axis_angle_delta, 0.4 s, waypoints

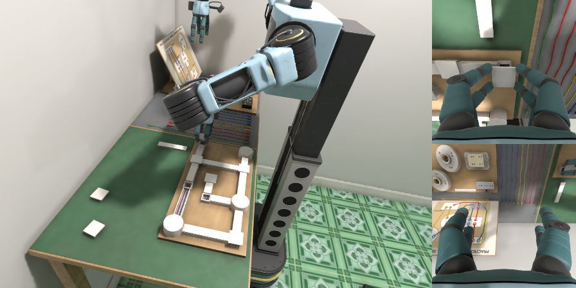R 390 -265 360, 0 0 -100, 0 100 0, 112, tips 19 -66 131, 19 66 131, -19 66 131, -19 -66 131. L 293 41 63, 0 0 -100, -1 -100 0, 35, tips 19 25 130, 19 -26 131, -19 -26 131, -19 25 131. Base. Camera 183 839 658, 5 -79 -62, -98 -15 10

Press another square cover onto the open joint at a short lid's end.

right position: 0.0 0.0 0.0
left position: 0.0 -0.1 -1.5; gripper: 2.0; thumb: 0.0 -0.8 -0.2; index: 0.0 1.5 -0.5; middle: 0.0 1.4 -0.4; ring: 0.0 -1.4 -0.4
base: 0.0 0.0 0.0
